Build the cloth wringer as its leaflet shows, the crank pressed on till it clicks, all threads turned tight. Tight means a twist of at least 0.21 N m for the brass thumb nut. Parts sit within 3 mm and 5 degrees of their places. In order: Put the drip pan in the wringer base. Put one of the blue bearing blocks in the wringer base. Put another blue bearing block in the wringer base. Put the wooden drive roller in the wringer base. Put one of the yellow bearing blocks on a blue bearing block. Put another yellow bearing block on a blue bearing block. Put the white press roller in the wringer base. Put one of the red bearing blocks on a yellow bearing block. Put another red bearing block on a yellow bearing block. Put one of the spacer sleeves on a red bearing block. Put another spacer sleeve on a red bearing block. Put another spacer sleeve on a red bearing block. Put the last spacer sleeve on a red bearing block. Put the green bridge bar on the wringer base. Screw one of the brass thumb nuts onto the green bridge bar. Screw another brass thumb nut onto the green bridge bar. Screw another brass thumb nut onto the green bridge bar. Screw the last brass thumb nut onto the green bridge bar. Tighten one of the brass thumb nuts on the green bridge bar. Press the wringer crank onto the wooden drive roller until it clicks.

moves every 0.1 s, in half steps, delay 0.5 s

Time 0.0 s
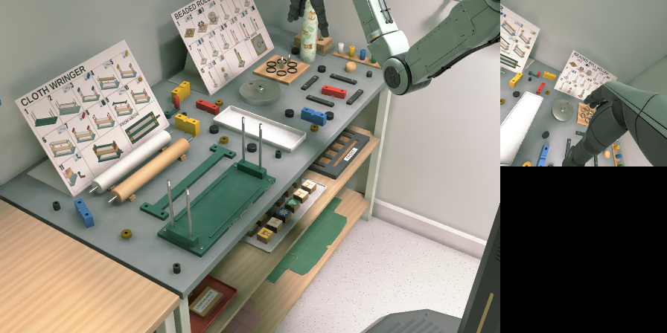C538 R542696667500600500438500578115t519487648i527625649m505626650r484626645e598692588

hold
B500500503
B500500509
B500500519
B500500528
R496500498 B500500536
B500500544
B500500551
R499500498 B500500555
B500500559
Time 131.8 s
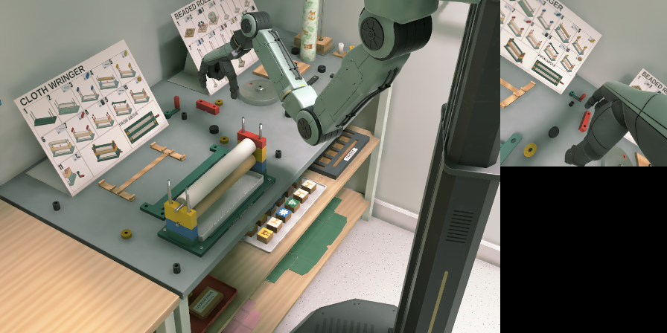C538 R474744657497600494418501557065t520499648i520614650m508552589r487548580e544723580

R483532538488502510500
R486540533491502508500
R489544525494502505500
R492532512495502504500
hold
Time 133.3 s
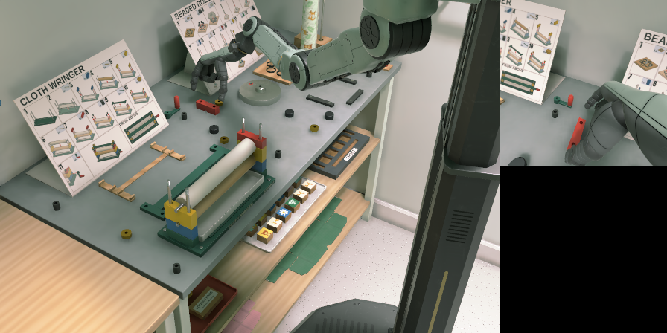C538 R465761681478593469419501559065t520499648i520614650m508552589r487548580e539700607

R497544497
R498542501503500500500
R498534501
R500526500
R500514500500500500500
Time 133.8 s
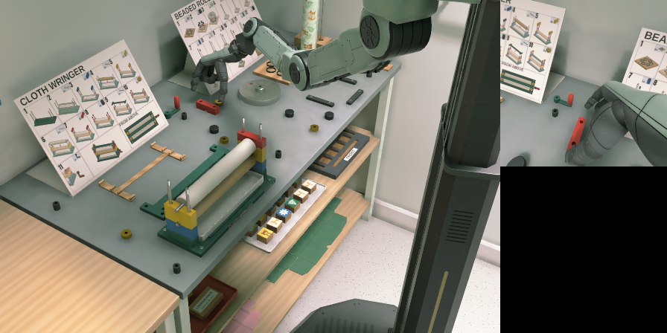C538 R465763681478593469419501559065t520499648i520614650m508552589r487548580e539700607

hold
hold
hold
hold
hold
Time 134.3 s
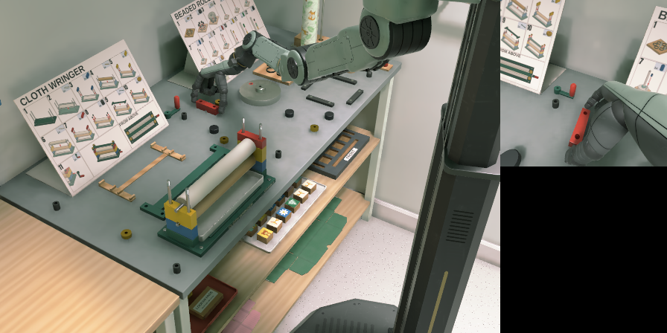C538 R465773681479593470419500558065t520499648i520614650m508552589r487548580e538697609

R500498500
hold
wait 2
Rt500505500i500496500
Rt500506500i500495500
Rt500506500i500495500
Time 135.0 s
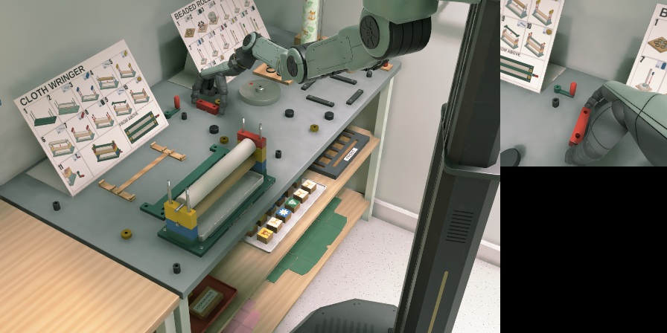C538 R465774681479593470419500559065t520499648i520614650m508552589r487548580e538696609

Rt500506500i500495500
Rt500506500i500495500
Rt500505500i500495500
Rt500501500i500498500
Rt500507500i500493500m500500499r500500498
Rt500513500i501487500m500500496r500500496
Rt500517500i501484500
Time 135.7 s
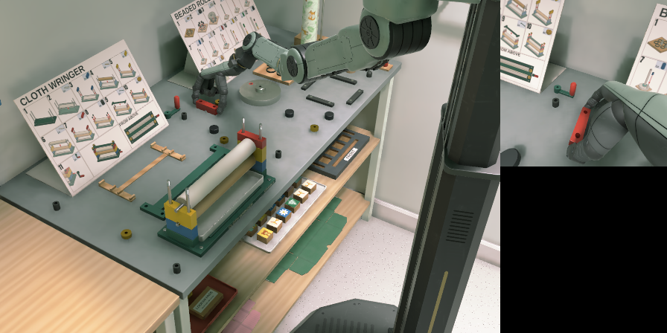C538 R465774681479593470419500559054t520507648i520607650m508552589r487548580e538697609

Rm500500496r500500496
Rt501517499i501482500m500500496r500500497
Rm500500496r500500497
Rm500500496r500501497
hold
R500490494m500500496r500501497
R500474487
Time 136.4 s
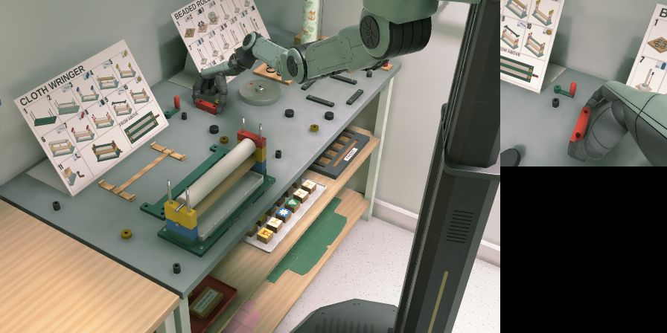C538 R465774681479593470419500559050t519509649i520605650m508552585r487548575e538696609

R499464477m500501497r500501497
R497466463
R497472450
R497476447m500501499r500501499
R498476442
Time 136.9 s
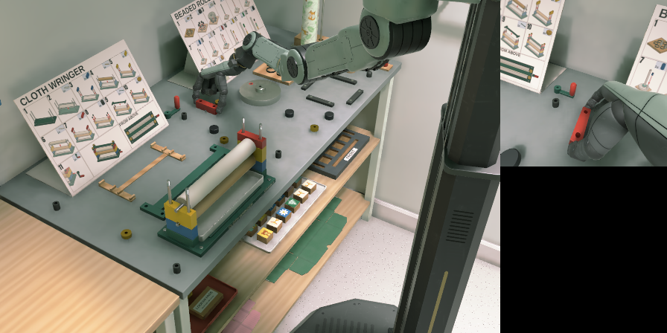C538 R465773680479593470419500559050t520509649i519605650m508552579r487549571e538698608

R496476427
R494474416
R495472407
R494470400497496500500
R495470397
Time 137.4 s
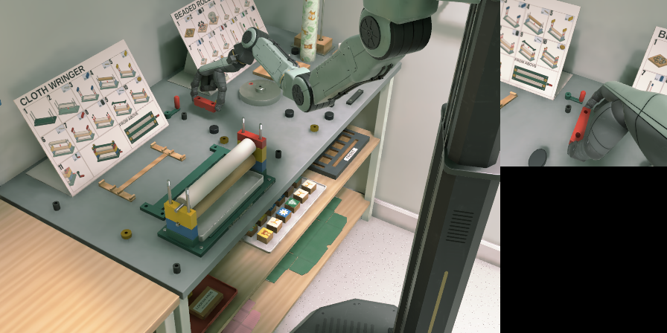C538 R464764670479593471419500559051t520509649i519605650m508553576r487551568e542712595

R493470399
R493470399
R493470399
R493470399
R493470399
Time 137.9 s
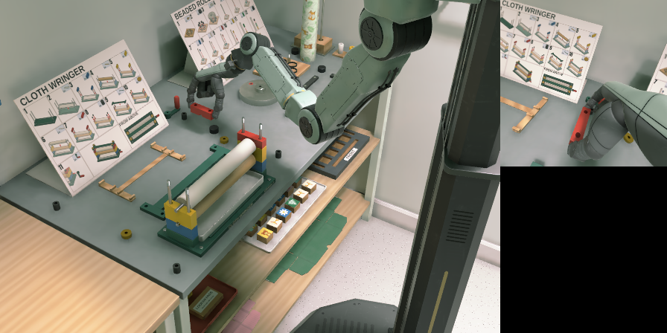C538 R463757646479593471419500558051t520509649i519604650m508554575r486551567e546725578

R493470399500496500500
R493470399
R495470397497498500500
R493470399
R493470399
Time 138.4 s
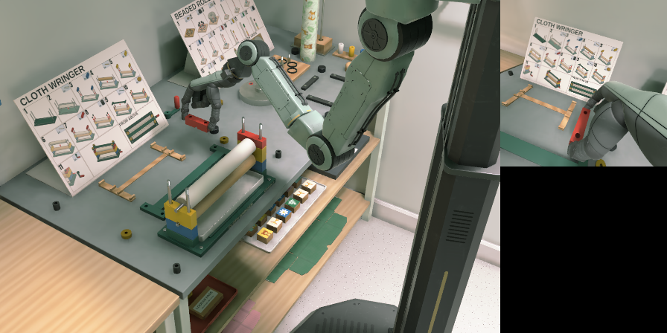C538 R462749621479593471419500558051t520509649i519604650m508554575r486551567e550732561

R493470399
R493468399
R494468400
R494468400497496500500
R494470400
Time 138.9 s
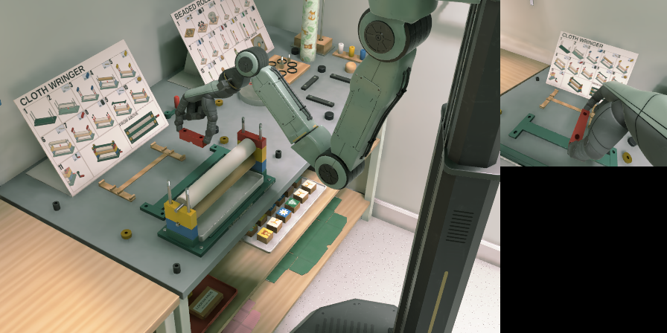C538 R460739590479593471418500557051t520509649i519604650m508554575r486551567e555736548

R493470399
R493470399500498500500t500517499
R493470399
R494474403
R497488422
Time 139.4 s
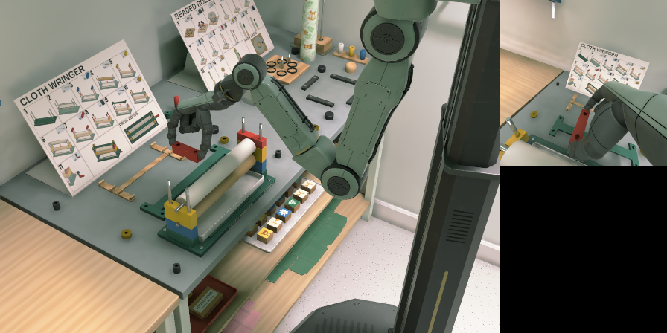C538 R459730561479593470418500557051t520509649i519604650m508554575r486551567e556737540

R498500444
R498502473
R499500493
R500500500
hold
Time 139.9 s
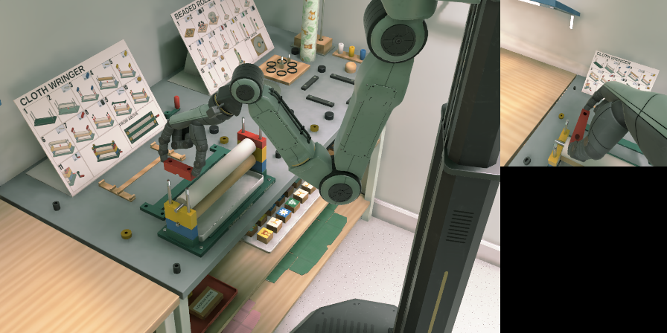C538 R457722533479593470417500556051t519509649i519604650m508554575r486551567e552736535

hold
R496502501501498502500
R494504502
R496506501503500500500
R498508501
R500510500
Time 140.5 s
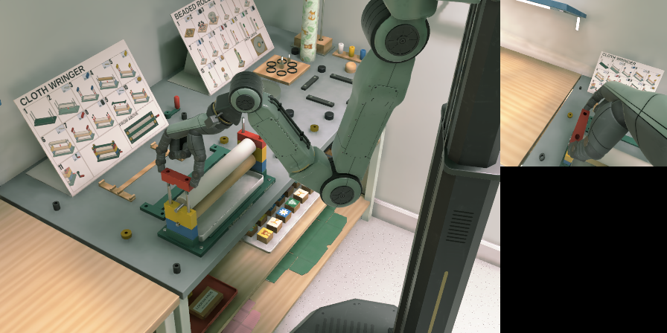C538 R457723526480593470417500556051t519509649i519604650m508554575r486551567e552736533

R498512501
R498510501
R498508501
hold
hold
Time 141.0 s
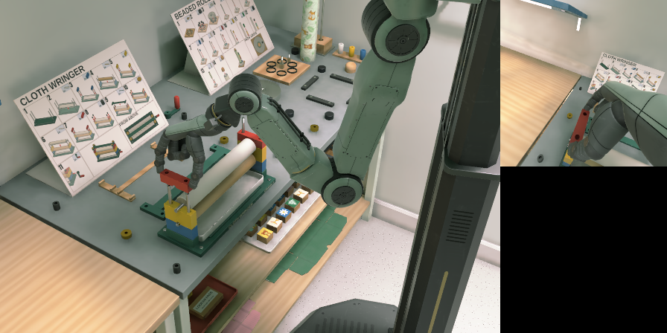C538 R456724526479593471416499555051t519509649i519604650m508554575r486551567e552736533

hold
R500520500
R500544500
R501558502
R500558500
R500548500
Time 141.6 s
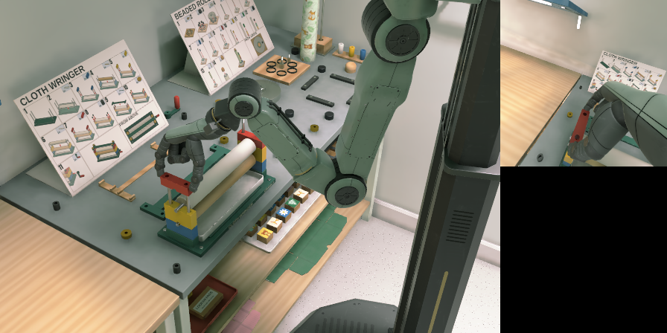C538 R456726526479593471417499555052t519508649i519604650m508554575r486551567e554737533

R500534500
R500516500
hold
hold
Rt500514500i501488500
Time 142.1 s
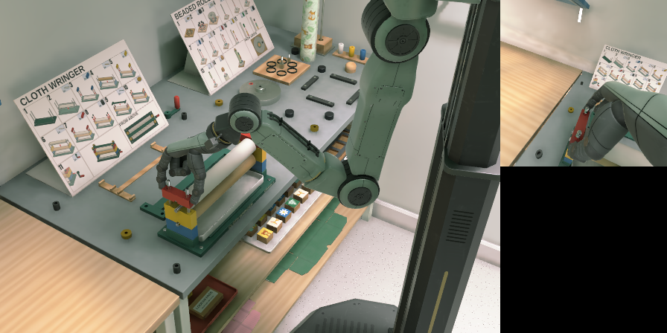C538 R456737526480593471416499555052t519508648i519603650m508554575r486551567e563738534

Rt500505500i500496500
R500500500t500499500i500501500
R498496501
R498486501t500499500
R500472500i500501500
R500454500t500498500i500503500
R500444500t500494500i500507500m500499504r500499503
R500448500t500492500i500508500m500498508r500497507
